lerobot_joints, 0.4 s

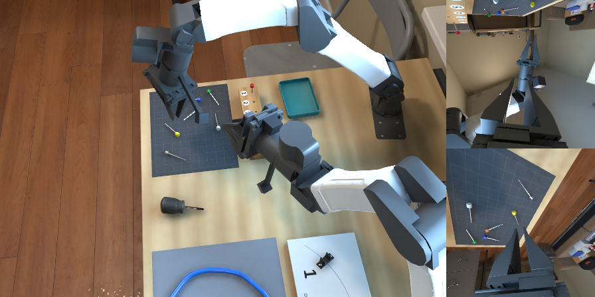R joints 9 45 49 69 96 58, 557 -202 88, 30 -6 -95, 73 65 19, 12. L joints 51 20 121 -51 92 -16, 425 -117 154, 66 -75 -1, 72 63 28, 25. Camera 364 576 1045, 7 -58 -81, -100 -4 -5
{"right_j1.pos": 8.9, "right_j2.pos": 45.4, "right_j3.pos": 49.1, "right_j4.pos": 68.6, "right_j5.pos": 95.9, "right_j6.pos": 57.6, "right_grip.pos": 17, "left_j1.pos": 50.6, "left_j2.pos": 20.3, "left_j3.pos": 121.4, "left_j4.pos": -51.4, "left_j5.pos": 91.9, "left_j6.pos": -16.3, "left_grip.pos": 33}

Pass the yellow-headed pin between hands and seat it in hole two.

{"right_j1.pos": 11.8, "right_j2.pos": 49.9, "right_j3.pos": 44.8, "right_j4.pos": 68.5, "right_j5.pos": 110.1, "right_j6.pos": 57.5, "right_grip.pos": 24, "left_j1.pos": 52.2, "left_j2.pos": 25.2, "left_j3.pos": 115.4, "left_j4.pos": -49.2, "left_j5.pos": 88.9, "left_j6.pos": -26.2, "left_grip.pos": 33}
